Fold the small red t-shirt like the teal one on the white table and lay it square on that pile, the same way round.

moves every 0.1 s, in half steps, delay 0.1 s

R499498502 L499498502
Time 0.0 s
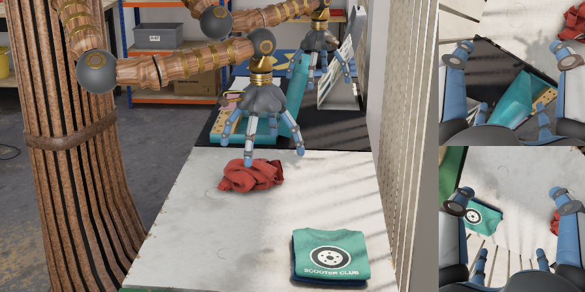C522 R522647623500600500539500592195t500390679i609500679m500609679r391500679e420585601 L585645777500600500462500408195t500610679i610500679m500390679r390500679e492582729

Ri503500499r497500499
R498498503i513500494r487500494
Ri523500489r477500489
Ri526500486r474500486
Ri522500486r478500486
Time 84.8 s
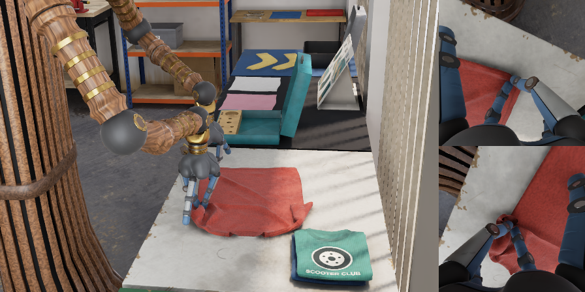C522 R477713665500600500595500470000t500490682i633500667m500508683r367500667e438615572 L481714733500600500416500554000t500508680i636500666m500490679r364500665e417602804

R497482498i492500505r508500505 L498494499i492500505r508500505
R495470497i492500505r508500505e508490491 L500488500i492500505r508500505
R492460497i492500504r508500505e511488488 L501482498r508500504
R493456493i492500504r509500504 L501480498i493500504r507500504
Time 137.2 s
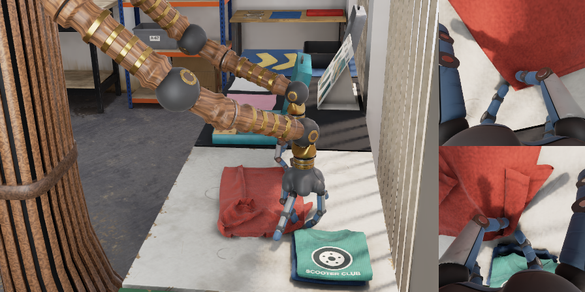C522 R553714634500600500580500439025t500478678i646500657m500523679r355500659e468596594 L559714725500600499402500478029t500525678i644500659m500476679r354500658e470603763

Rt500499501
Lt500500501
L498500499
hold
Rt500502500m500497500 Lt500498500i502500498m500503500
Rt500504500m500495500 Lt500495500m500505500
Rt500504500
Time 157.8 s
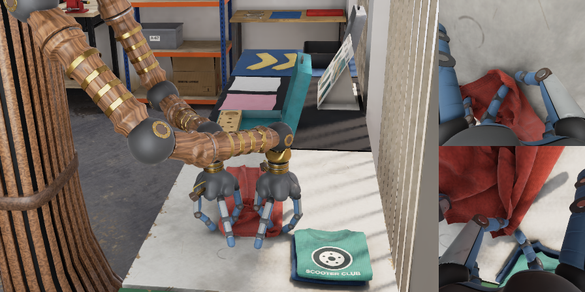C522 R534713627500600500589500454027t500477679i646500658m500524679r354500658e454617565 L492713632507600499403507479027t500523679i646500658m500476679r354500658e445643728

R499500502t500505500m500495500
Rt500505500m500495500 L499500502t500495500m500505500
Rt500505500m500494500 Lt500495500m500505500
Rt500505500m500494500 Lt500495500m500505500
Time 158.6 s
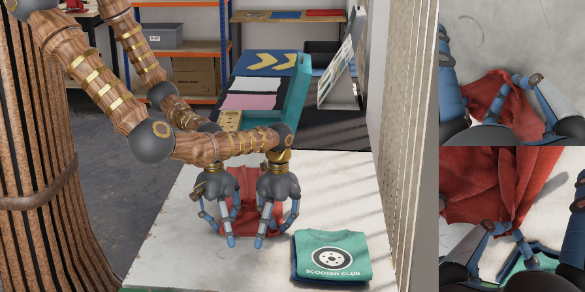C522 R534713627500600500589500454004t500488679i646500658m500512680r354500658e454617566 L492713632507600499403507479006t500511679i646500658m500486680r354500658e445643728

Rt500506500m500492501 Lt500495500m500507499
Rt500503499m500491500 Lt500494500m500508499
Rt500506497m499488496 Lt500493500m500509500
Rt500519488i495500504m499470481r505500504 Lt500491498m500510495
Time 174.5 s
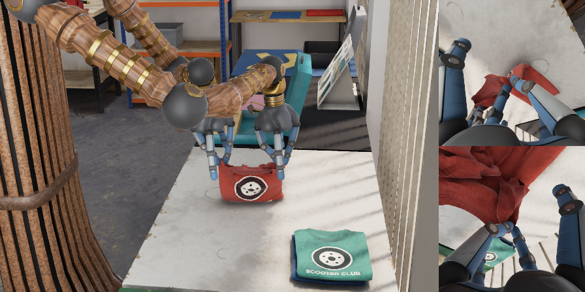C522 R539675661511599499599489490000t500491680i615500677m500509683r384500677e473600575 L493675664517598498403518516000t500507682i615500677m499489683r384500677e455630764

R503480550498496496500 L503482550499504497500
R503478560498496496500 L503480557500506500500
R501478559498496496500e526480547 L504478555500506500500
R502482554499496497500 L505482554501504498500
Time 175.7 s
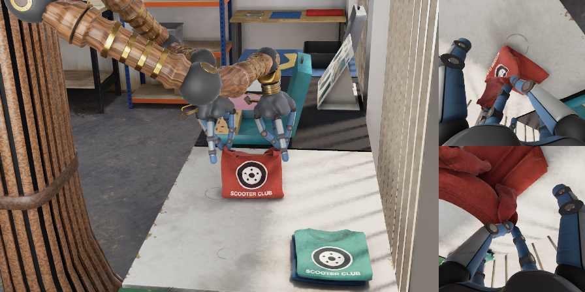C522 R543678696517599498599483504000t500491680i615500677m500509683r384500677e481596606 L496678699520598497407520529000t500507682i615500677m499489683r384500677e443616797

R501534542499492497500 L503534543501508498500
R502538540499494494500 L502538540501508498500
R500540539499494494500 L501540537503506499500
R500538539499492497500 L501540537502506501500
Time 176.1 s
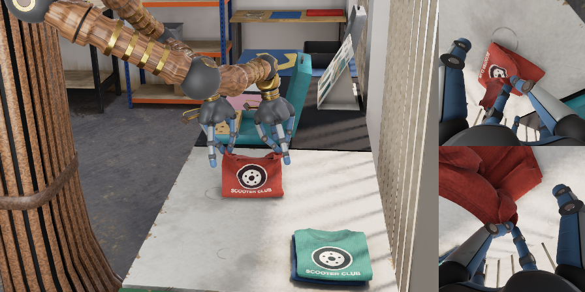C522 R544686705519598497598481509000t500491680i615500677m500509683r384500677e481596618 L497686709521598497408521535000t500507682i615500677m499489683r384500677e438612804

R500540539499492497500 L501540537502508501500
R500540539499492497500 L501542537503508499500
R500542536499492497500 L503542536501508498500
R502542533499492497500 L501544534500508500500
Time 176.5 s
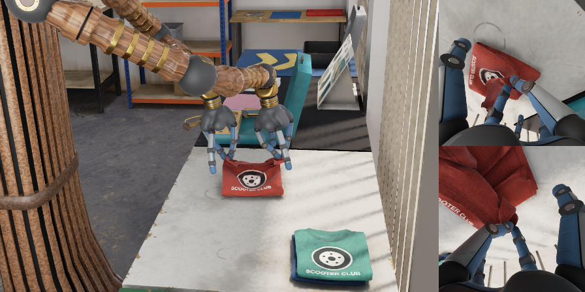C522 R544697715520598497597481516000t500491680i615500677m500509683r384500677e478597631 L498697718521598497411520541000t500507682i615500677m499489683r384500677e435608809

R500544532499492497500 L502544533502508501500
R500542529501492498500 L502544530503506499500
R498536521501494498500 L500538522501506498500
R497526512499496497500 L499528512
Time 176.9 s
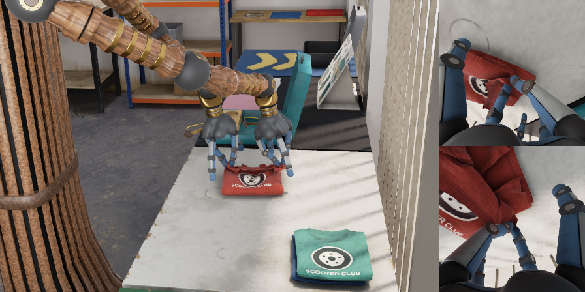C522 R545706721520598497596481521000t500491680i615500677m500509683r384500677e473598643 L499706724521598497413520545000t500507682i615500677m499489683r384500677e432607811

R495514504 L499514504500502500500
R497502498500498500500
hold
hold
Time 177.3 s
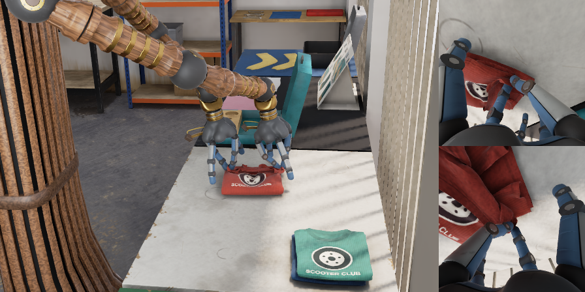C522 R545708721520598497596481522000t500491680i615500677m500509683r384500677e472598646 L499708724520598497413520546000t500507682i615500677m499489683r384500677e432607811

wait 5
Rt500530478i503500499m500453461r497500499 Lt500466476i503500499m501548462r498500499
Rt500513489i514500493m500475480r487500493 L497498498t500485488i514500493m501526480r487500493
Rt500493498i521500487m500503494r475500485 Lt500507495i522500487m501497495r479500488
Rt500485500i524500484m500518499 Lt500516499i521500487m501485498r477500486
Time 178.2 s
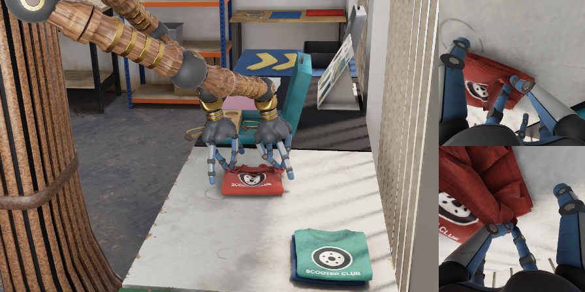C522 R545708721520598497596481522000t500492678i623500674m500510682r378500674e472598646 L499708724520598497413520546000t500508681i623500674m499489682r378500673e432607811

Rt500483501i518500487m500515496r485500489 Lt500519500i517500487m501486497r481500486
Ri512500491m500514500r490500492 Lt500513501i511500491m501487500
Rt500494500m500503499 Lt500502499i507500494m500496500r494500495
Rt500497501
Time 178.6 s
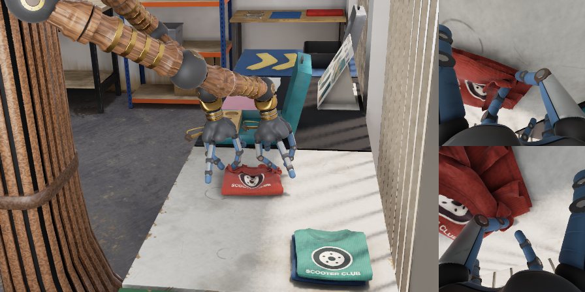C522 R545708721520598497596481522029t500476678i645500659m500524678r356500659e472598646 L499708724520598497413520546029t500526679i643500659m500477678r356500659e432607811

Lm500501501
Rt500499501
Rt500500501
Rt500501501
Rt500501501
Rt500501501
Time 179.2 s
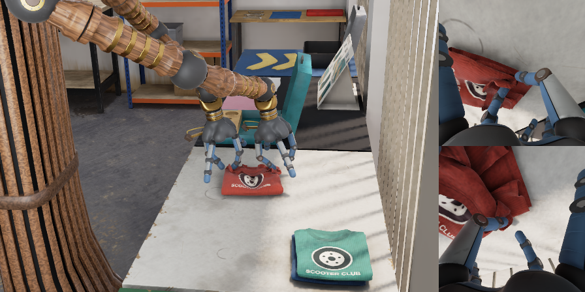C522 R545708721520598497596481522028t500476679i646500658m500523678r354500657e472598646 L499708724520598497413520546026t500523679i646500657m500477679r354500657e432607811

Rt500501500
R498498499
L496498499
R499496497
hold
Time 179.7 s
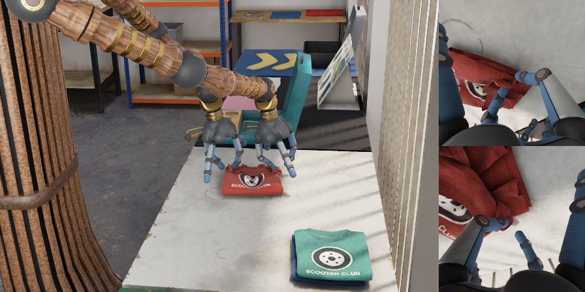C522 R545708722520598497596481522026t500477679i646500658m500523678r354500657e472598647 L498708724520598497413520546026t500523679i646500657m500477679r354500657e432607811

hold
R498498499 L496498499
hold
R498496499
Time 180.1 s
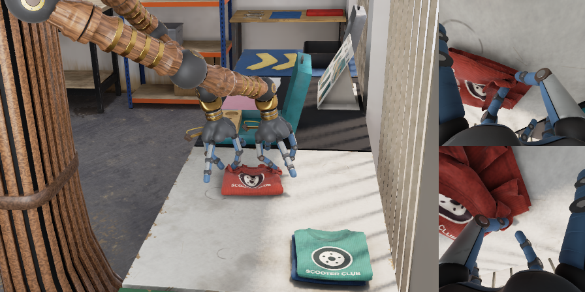C522 R546708722520598497596481522027t500477679i646500658m500523678r354500657e472598647 L498708724520598497413520546026t500523679i646500657m500477679r354500657e432607811

R498496496
hold
hold
hold
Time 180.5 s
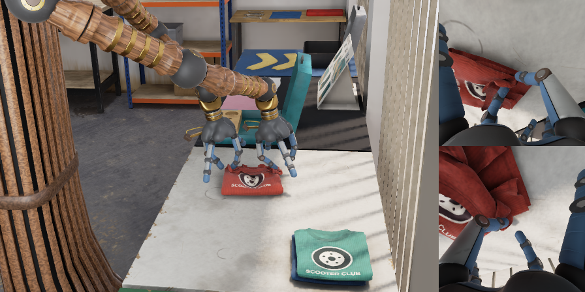C522 R546708721520598497596481522027t500477679i646500658m500523678r354500657e472598647 L498708725520598497413520546026t500523679i646500657m500477679r354500657e432607811

Rt500500499
hold
R497490498 L498492499
R498478496e509488497 L496480499
R501464496t500500501 L494466498
R501450496500502500500 L495452497
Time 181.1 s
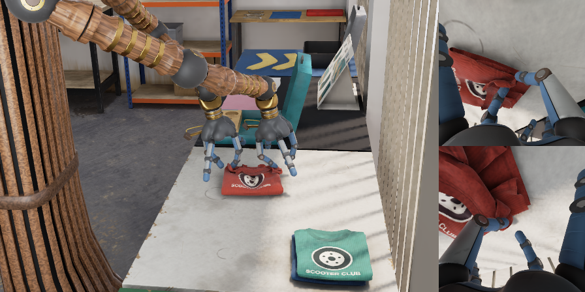C522 R546704721521598497596480522027t500477678i646500658m500523678r354500657e474596644 L498704725520598497413520546026t500523679i646500657m500477679r354500657e432605812

R499442490502508501500 L494444494502496501500
R498442482504514505500 L492442490499490504500e512488503
R499450480504516505500 L493450488498488506500
R498460484502512504500 L496462488499490504500
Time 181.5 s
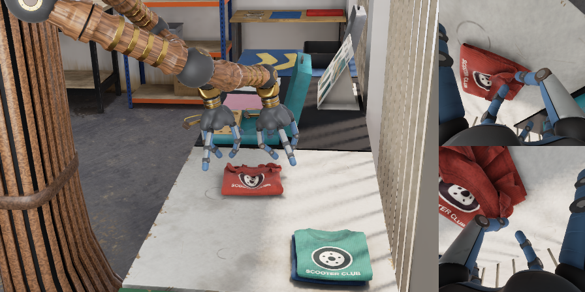C522 R546692719519598498597482513026t500477679i646500658m500523678r354500657e478594636 L497692723518598497410518541026t500523679i646500657m500477679r354500657e433603813

R498474489501508503500 L496476492
R499488494502504501500 L497488498500498500500
R497496498 L498496499
hold
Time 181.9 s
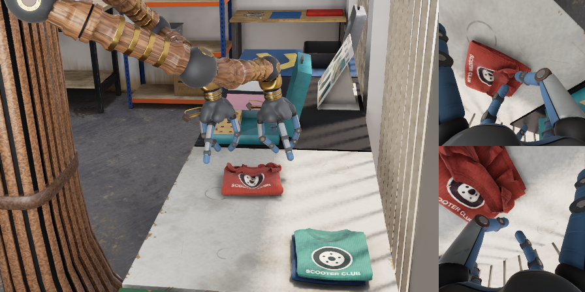C522 R547689718517598498598483509026t500477679i646500658m500523678r354500657e479594634 L497689722517598498409517538026t500523679i646500657m500477679r354500657e434603813

hold
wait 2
L498498496
hold
hold
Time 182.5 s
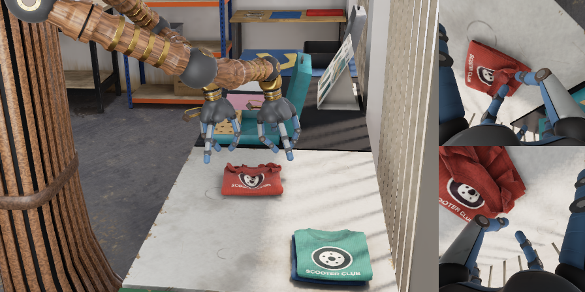C522 R546689717517598498598483510026t500477679i646500658m500523678r354500657e479594633 L497689722517598498409517538026t500523679i646500657m500477679r354500657e434603813

hold
R501496481500502500500 L499500497502504501500t500501500m500498500
R505494465500506500500e505498475 L503500495502510501500
R508492445503512499500e510502453 L506500492502516504500
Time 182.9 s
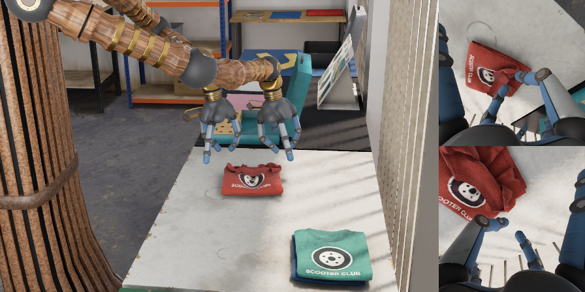C522 R547689714517598497598483508026t500477679i646500658m500523678r354500657e480594630 L497689722517599498411516542028t500524679i646500657m500476679r354500657e436602813

R510490432503514499500e506508441 L507500490502520504500t500501500
R510490425503516499500e504510437 L507500490503522502500
R508490423503516499500e500510440 L506500492505522503500
R509490426502516501500e497508443 L506500492504522505500
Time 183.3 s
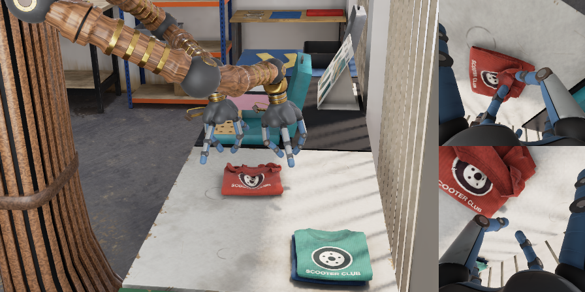C522 R550687699518598498598482496026t500477679i646500658m500523678r354500657e481596614 L499690720514599498418512556030t500525679i646500657m500475679r354500657e443599812

R509490426502516501500e495508446 L507500490502520504500
R509490426503516499500e496506445 L507500490502520504500
R510490427503516499500 L508500491505522503500
R508490431502514501500 L509500490503524502500
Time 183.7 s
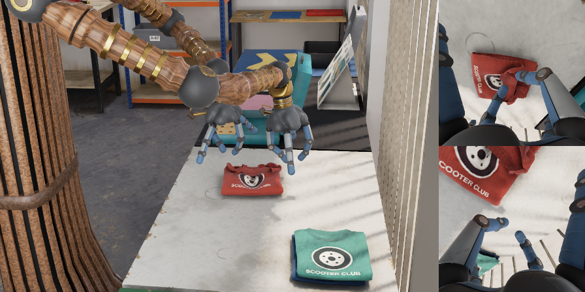C522 R553685683518598498597482483026t500477679i646500658m500523678r354500657e480598601 L501690719510599499428508569030t500525679i646500657m500475679r354500657e450595811

R505492438502514501500 L512502489502526504500
R498494453503512499500 L517504492502528504500
R492496466501512498500 L523504491502532504500
R490496472500510500500 L526504491503534502500
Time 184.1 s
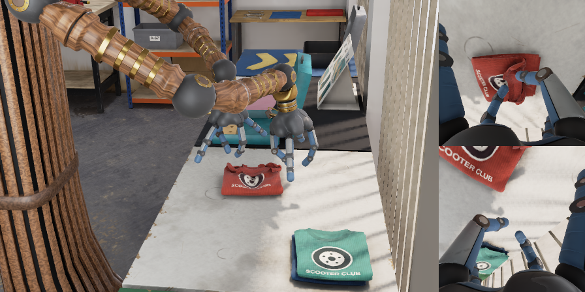C522 R553684672518598498595482474026t500477679i646500658m500523678r354500657e477601592 L505691717507600498445505583030t500525679i646500657m500475679r354500657e459590808

R490496472502510501500 L526504491502534501500
R490496469502510501500e493502478 L526506491501532503500
R488498471501512498500e493502478 L526506491502532504500
R491496470501512498500 L527504489503534502500
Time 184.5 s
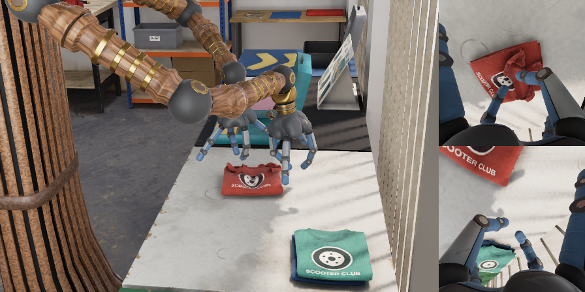C522 R552683666518598498592483465026t500477679i646500658m500523678r354500657e475602586 L512693715504600499471502596030t500525679i646500657m500475679r354500657e467585804

R490498469502510501500 L527504489502534501500
R488496471502510501500 L526504491501532503500
R488496471503510499500 L526504491502532504500
R490496472503510499500 L526504491501534503500e539478471
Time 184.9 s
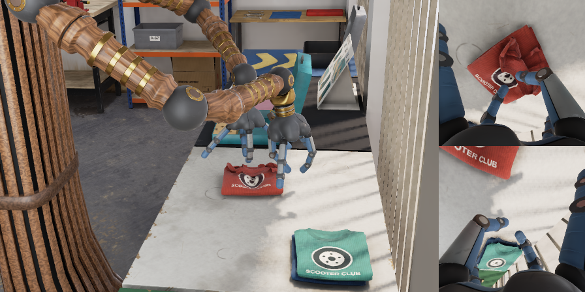C522 R550683660517598498589483459026t500477679i646500658m500523678r354500657e472605581 L517694713501600499493501600030t500525679i646500657m500475679r354500657e475581799

R490498472500510500500 L526510491502532501500
R493498481500506500500 L519532493502520501500
R495498489 L509554494
L504554498
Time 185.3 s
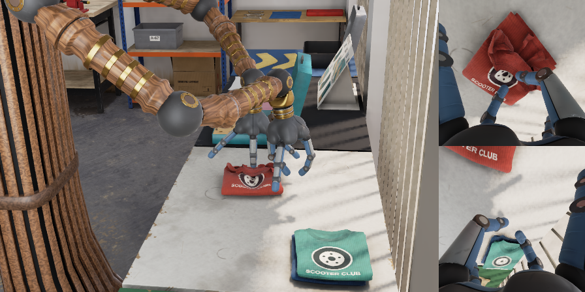C522 R549683656517598498587484454026t500477679i646500658m500523678r354500657e470606578 L522702712499600500509500600030t500525679i646500657m500475679r354500657e480582794

R497498498 L503540499
L500528500
L498522499
L497516498
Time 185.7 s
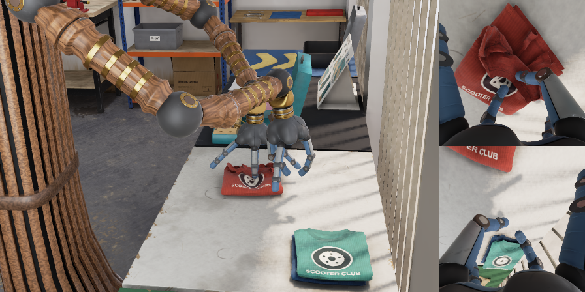C522 R549683656517598498587484454026t500477679i646500658m500523678r354500657e470606577 L522710712499600500508500600030t500525679i646500657m500475679r354500657e479587791

L497510498
L498506499
L498504499
hold
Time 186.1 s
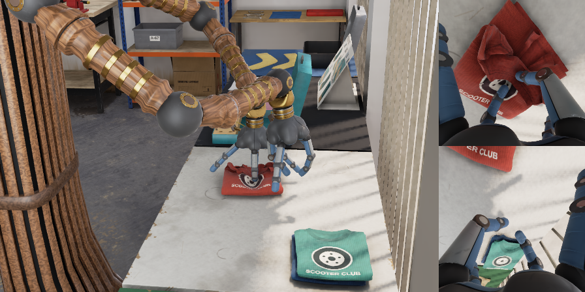C522 R549683656517598498587484454026t500477679i646500658m500523678r354500657e470606577 L522711712500600500508500600030t500525679i646500657m500475679r354500657e479588791

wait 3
Lt500498500m500503500
Lt500495500m500505500
Lm500505500
Lt500495500m500506500
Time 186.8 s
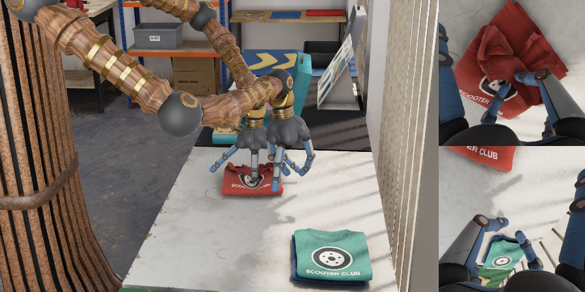C522 R549683656517598498587484454026t500477679i646500658m500523678r354500657e470606578 L522711712500600500508500600022t500521679i646500657m500479679r354500657e479588791

Lt500495500m500506500
Lt500495500m500506499
Lt500495500m500506499
Lt500495500m500506500
